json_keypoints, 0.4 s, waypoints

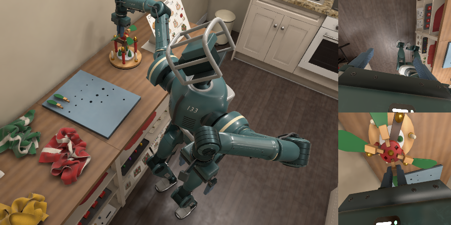R -12 -741 220, 14 5 -99, -35 94 -1, 13. L 333 303 449, 0 0 -100, 0 -100 0, 110. Base. Camera 674 512 1232, -43 -46 -78, -79 61 8
{"right": {"points": [-29.1, -746.5, 339.0, -6.5, -756.3, 220.4, -17.9, -725.4, 220.3]}, "left": {"points": [333.0, 303.3, 568.5, 333.1, 238.3, 448.5, 333.0, 368.3, 448.5]}, "base": [0.0, 0.0, 0.000]}

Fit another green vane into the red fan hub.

{"right": {"points": [-28.4, -746.2, 332.0, -8.0, -750.0, 213.4, -14.9, -731.2, 213.3]}, "left": {"points": [333.3, 303.2, 568.4, 333.3, 238.3, 448.4, 333.2, 368.3, 448.4]}, "base": [-0.1, -0.1, 0.000]}
